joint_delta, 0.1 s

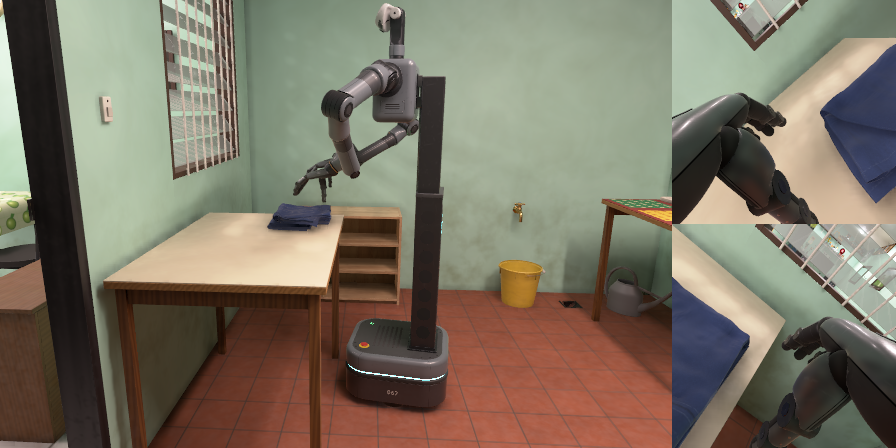R joints -14 52 -39 110 -24 -25 68, 447 -216 166, 26 8 -96, 94 23 27, 96, tips 17 -13 122, 29 106 123, 6 107 125, -18 107 121. L joints 35 67 -108 121 -33 -71 126, 375 185 168, 24 2 -97, -97 -6 -24, 96, tips 17 13 122, 29 -106 124, 6 -107 125, -18 -107 121. Torso joints 875. Base. Camera -180 2095 520, 22 -95 -23, -97 -23 0

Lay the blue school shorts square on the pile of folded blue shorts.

done
